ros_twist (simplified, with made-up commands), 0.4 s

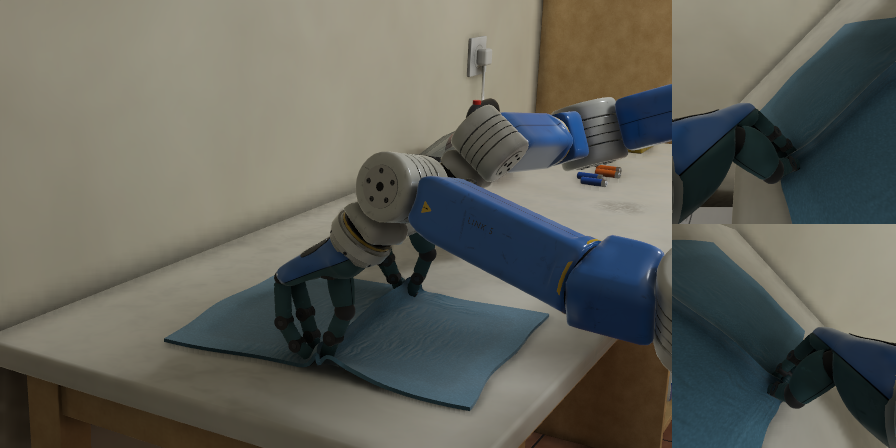R 622 -24 16, 1 0 -100, 96 -29 1, 0, tips 16 27 123, 20 43 123, 5 43 122. L 689 209 16, 1 0 -100, -96 29 -1, 1, tips 15 -28 123, 21 -44 124, 5 -44 124. Base. Camera 484 1251 446, 16 -95 -26, -98 -18 2

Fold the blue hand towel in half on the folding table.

right_twist: {linear: {x: 0.000, y: 0.001, z: 0.004}, angular: {x: 0.00, y: 0.00, z: 0.00}}
right_gripper: {position: 0.000}
right_thumb: {thumb_x: -0.001, thumb_y: 0.011, thumb_z: -0.004}
right_index: {index_x: 0.002, index_y: 0.003, index_z: 0.003}
right_middle: {middle_x: 0.000, middle_y: -0.003, middle_z: 0.001}
left_twist: {linear: {x: 0.000, y: 0.001, z: 0.000}, angular: {x: 0.00, y: 0.00, z: 0.00}}
left_gripper: {position: 0.000}
left_thumb: {thumb_x: 0.000, thumb_y: -0.003, thumb_z: -0.002}
left_index: {index_x: 0.000, index_y: 0.000, index_z: 0.000}
left_middle: {middle_x: 0.000, middle_y: 0.000, middle_z: 0.000}
cmd_vel: {linear: {x: 0.000, y: 0.000}, angular: {z: 0.000}}
